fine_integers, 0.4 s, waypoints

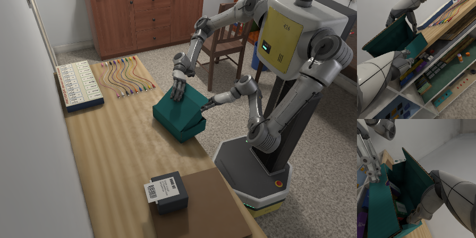R 541 -115 109, 51 48 -71, 10 79 61, 91, tips 10 -3 134, 23 107 134, 6 102 135, -11 97 131. L 345 -62 5, 24 -3 -97, -97 10 -24, 38, tips 30 -104 101, 29 -155 104, 4 -163 114, -19 -156 105. Base. Camera 889 807 911, -27 -67 -69, -94 35 3
54086,-11468,10866,3633,25083,8139,9077,990,-275,13353,2299,10670,13429,642,10175,13503,-1120,9718,13115,34508,-6223,480,-19853,22058,-2718,3825,3038,-10444,10134,2866,-15498,10446,440,-16279,11400,-1894,-15632,10531,0,0,0

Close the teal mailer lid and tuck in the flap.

54158,-11471,10762,3592,25132,8027,8734,988,-175,13371,2442,10184,13529,647,10170,13506,-1124,9699,13115,35807,-8992,25,-20181,21721,-2648,3834,3036,-10450,10138,2917,-15538,10423,439,-16593,10995,-1828,-15640,10464,9,0,0
